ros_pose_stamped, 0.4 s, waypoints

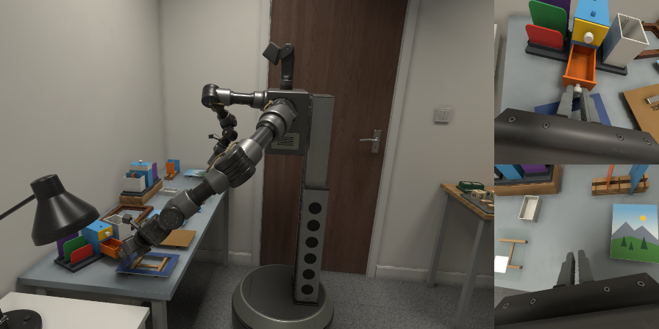R 470 -276 885, 55 15 -82, 26 -97 0, 8. L 584 585 794, 69 -32 -64, -42 -91 0, 14. Base. Camera 91 1504 1397, 8 -96 -28, -100 -9 3
right_pose: {position: {x: 0.4700, y: -0.2765, z: 0.8854}, orientation: {x: -0.945, y: -0.125, z: -0.298, w: 0.039}}
right_gripper: {position: 0.0081}
left_pose: {position: {x: 0.5843, y: 0.5851, z: 0.7940}, orientation: {x: 0.885, y: -0.196, z: 0.412, w: 0.091}}
left_gripper: {position: 0.0145}
base: {forward: 0.0000, left: 0.0000, turn_left: 0.000}

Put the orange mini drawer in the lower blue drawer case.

right_pose: {position: {x: 0.4700, y: -0.2766, z: 0.8854}, orientation: {x: -0.945, y: -0.125, z: -0.298, w: 0.039}}
right_gripper: {position: 0.0091}
left_pose: {position: {x: 0.6244, y: 0.5662, z: 0.7927}, orientation: {x: 0.884, y: -0.195, z: 0.415, w: 0.094}}
left_gripper: {position: 0.0005}
